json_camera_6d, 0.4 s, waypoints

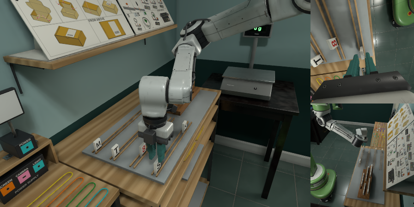R 5 164 641, 4 89 46, 89 18 -43, 21. Base. Camera 520, -4 -89 -46
{"arm": {"position": [0.005, 0.164, 0.641], "rotation": [0.463, -0.421, 0.780, 0.885, 0.181, -0.428], "gripper": 0.021}, "base": [0.000, 0.000, 0.000]}

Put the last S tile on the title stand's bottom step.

{"arm": {"position": [0.005, 0.185, 0.653], "rotation": [0.463, -0.421, 0.780, 0.886, 0.181, -0.428], "gripper": 0.021}, "base": [0.000, 0.000, 0.000]}
